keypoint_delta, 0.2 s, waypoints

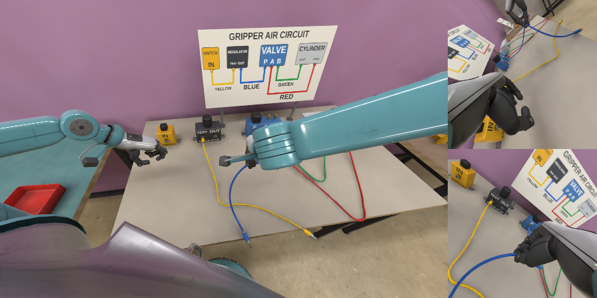R 81 376 270, 0 100 0, 10 0 100, 0, tips 14 41 125, 22 49 125, 3 47 124. L -247 428 313, 0 100 0, -90 0 -44, 9, tips 18 -30 106, 18 -65 107, 7 -43 74. Base. Head 21 49. Camera 1407, 0 75 66, 100 0 0

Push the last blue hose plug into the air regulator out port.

R509572482496499501502499500t506537480i496475487m502491495 L500500501497501497505501500t500500500i501501500m500500500 B500500500 E499500
